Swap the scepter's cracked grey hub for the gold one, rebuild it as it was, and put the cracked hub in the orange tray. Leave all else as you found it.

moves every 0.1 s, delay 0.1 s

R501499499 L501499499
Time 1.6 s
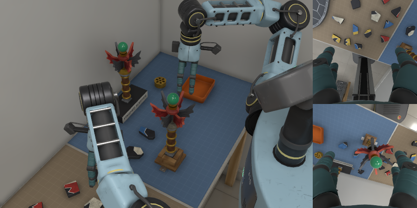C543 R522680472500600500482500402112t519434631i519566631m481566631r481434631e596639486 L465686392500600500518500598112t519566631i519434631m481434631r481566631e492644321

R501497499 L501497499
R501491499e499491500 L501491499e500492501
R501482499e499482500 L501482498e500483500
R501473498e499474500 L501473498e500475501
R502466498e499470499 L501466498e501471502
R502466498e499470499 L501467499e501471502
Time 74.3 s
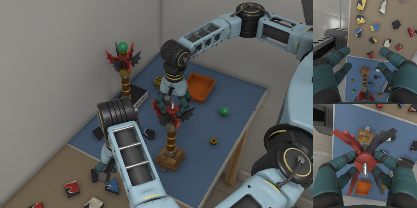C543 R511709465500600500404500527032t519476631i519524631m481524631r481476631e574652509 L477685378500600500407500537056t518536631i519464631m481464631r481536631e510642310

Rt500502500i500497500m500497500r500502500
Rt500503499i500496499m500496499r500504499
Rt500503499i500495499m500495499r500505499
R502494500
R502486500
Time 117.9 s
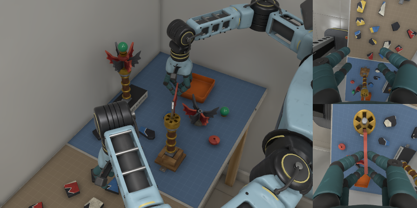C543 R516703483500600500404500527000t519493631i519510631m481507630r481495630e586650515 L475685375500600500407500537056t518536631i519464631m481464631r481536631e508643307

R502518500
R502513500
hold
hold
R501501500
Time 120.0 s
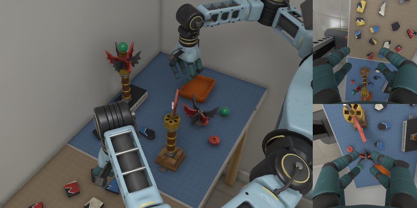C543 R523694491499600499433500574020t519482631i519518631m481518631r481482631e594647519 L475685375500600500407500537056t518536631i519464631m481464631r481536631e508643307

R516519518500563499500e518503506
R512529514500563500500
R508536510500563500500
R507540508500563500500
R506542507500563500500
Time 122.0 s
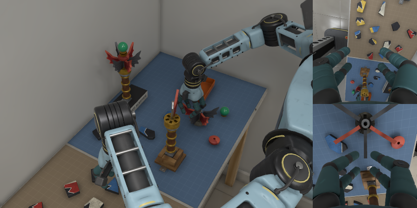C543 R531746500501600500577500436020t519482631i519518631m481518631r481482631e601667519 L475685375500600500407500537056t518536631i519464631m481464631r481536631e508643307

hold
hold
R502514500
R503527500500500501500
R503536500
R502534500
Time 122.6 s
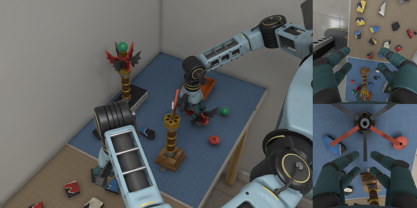C543 R531751500500600500577500436020t519482631i519518631m481518631r481482631e600669518 L475685375500600500407500537056t518536631i519464631m481464631r481536631e508643307

R502524500
hold
hold
hold
hold
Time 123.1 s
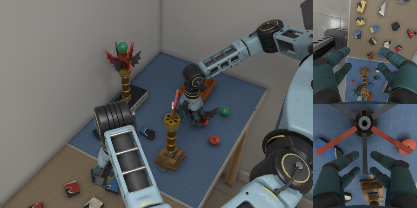C543 R531758500500600500577500436020t519482631i519518631m481518631r481482631e600672517 L475685375500600500407500537056t518536631i519464631m481464631r481536631e508643307

Rt500505500i500496500m500496500r500505500
hold
Ri500496500
Rt500505500i500496500m500496500r500505500
Rt500505500i500496500m500496500r500505500
Ri500496500r500505500
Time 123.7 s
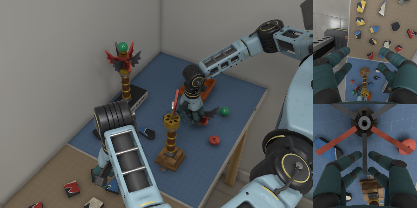C543 R531758500500600500577500436009t519488631i519513631m481513631r481488631e600672517 L475685375500600500407500537056t518536631i519464631m481464631r481536631e508643307

Rt500505500i500496500m500496500r500505500
Rt499500500i500501500m500496500r500505500
Rt500499500r500504500
Rm500496501
Rm500496501
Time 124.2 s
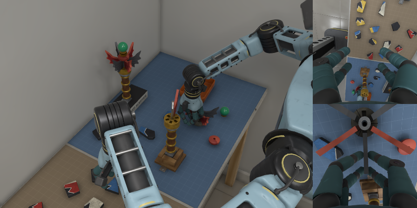C543 R531758500500600500577500436007t518490631i519513631m481509631r481494631e600672517 L475685375500600500407500537056t518536631i519464631m481464631r481536631e508643307

Rt500501500i500499500m500499500
Rt500505498i500493498m500495497r500507497
Rt500508497i500488496m500490494r500512494
R501498500t500509496i500486494m500487493r500515493
R501488500i500488495
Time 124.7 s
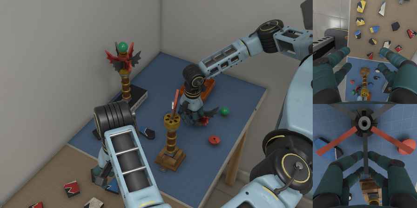C543 R531758501500600500577500436004t519491631i519511631m481507631r481495631e600672517 L475685375500600500407500537056t518536631i519464631m481464631r481536631e508643307

R501475500
R501460500
R501448499r500513493
R501437499e508474509
R501430499e506472508
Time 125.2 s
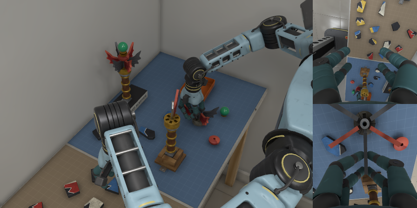C543 R531748501500600500577501436001t519493630i519510630m481507631r481496631e602668519 L475685375500600500407500537056t518536631i519464631m481464631r481536631e508643307

R500426498500498499500e505471507
R499425496500495499500e502473505
R498425496500493499500e498475503
R498426495500492499500e497475502
R498426494500492499500e495474501
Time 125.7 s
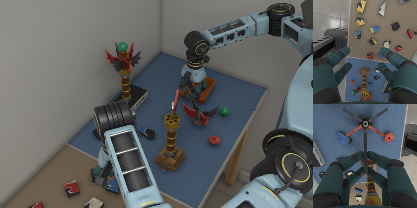C543 R530720500499600501579501439001t519493630i519510630m481507631r481496631e604658521 L475685375500600500407500537056t518536631i519464631m481464631r481536631e508643307

R498426494500491500500
R497426491500491500500
R495429487499491499500
R490438474499491499500
R483451460499490499500
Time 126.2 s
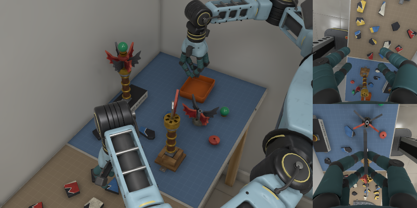C543 R529692497499600501585501448001t519493630i519510630m481507631r481496631e601648521 L475685375500600500407500537056t518536631i519464631m481464631r481536631e508643307

R478469447500490500500
R474485438500491500500
R472495434500491500500
R472500433500492500500
R472502433500492500500
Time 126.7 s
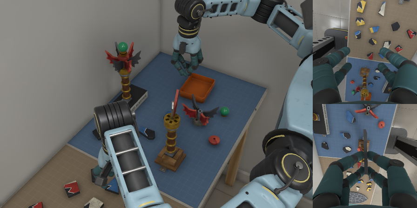C543 R519679475500600501592500460001t519493630i519510630m481507631r481496631e581642512 L475685375500600500407500537056t518536631i519464631m481464631r481536631e508643307

R472503433499492501500
R472504432499492501500
R473507436499492501500
R481522453
R490538473
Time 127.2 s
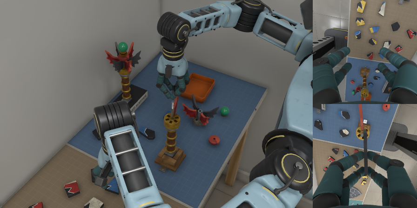C543 R508681452501600500595499469001t519493630i519510630m481507631r481496631e566641498 L475685375500600500407500537056t518536631i519464631m481464631r481536631e508643307

R498546491
R502545501
R503539505
R503531506
R502521504
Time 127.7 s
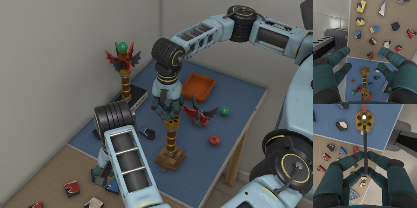C543 R505696446500600500596500472001t519493630i519510630m481507631r481496631e563648495 L475685375500600500407500537056t518536631i519464631m481464631r481536631e508643307

hold
hold
hold
R502500501
hold
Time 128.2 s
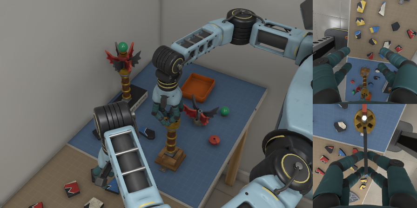C543 R505701447500600500596500472001t519493630i519510630m481507631r481496631e564650496 L475685375500600500407500537056t518536631i519464631m481464631r481536631e508643307

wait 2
R502503502
R502507504500499500500
R502513504
R502517503
R502519501
R502518501
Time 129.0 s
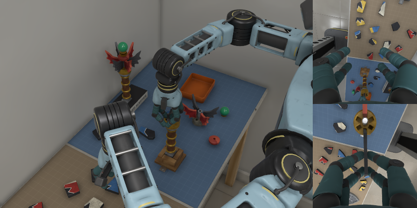C543 R506705447500600500596500473001t519493630i519510630m481507631r481496631e564652497 L475685375500600500407500537056t518536631i519464631m481464631r481536631e508643307

R502513500
Ri500488494
hold
hold
hold
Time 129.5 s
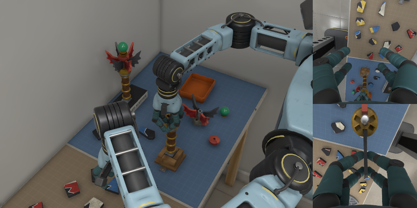C543 R506710447500600500596500473001t519493630i519510630m481507631r481496631e565654497 L475685375500600500407500537056t518536631i519464631m481464631r481536631e508643307

Rt500503499i500494498m500494497r500506497
R501499501t500499500i500500501m500499500r500499500
Rt500498500i500502500m500502500r500498500
R502497501t500496500i500504500m500504500r500496500
R502490501t500490500i500511500m500511500r500487500
